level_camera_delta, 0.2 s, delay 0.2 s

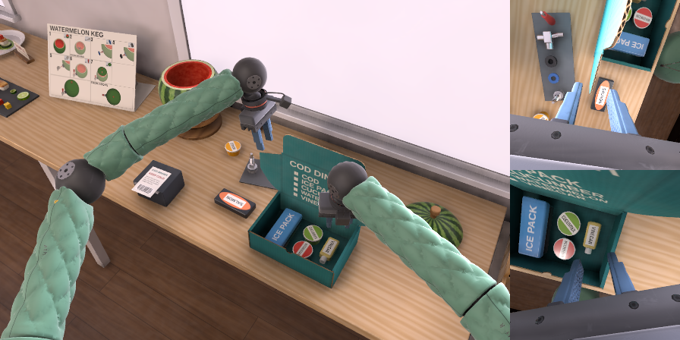R 174 914 680, 2 98 19, 100 0 -8, 36. L -11 820 900, 15 98 -10, -53 -1 -85, 36. Base. Camera 1095, -3 72 69, 100 5 0

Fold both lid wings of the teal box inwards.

R523463497499464500500 L502499501501501500500 B500500500
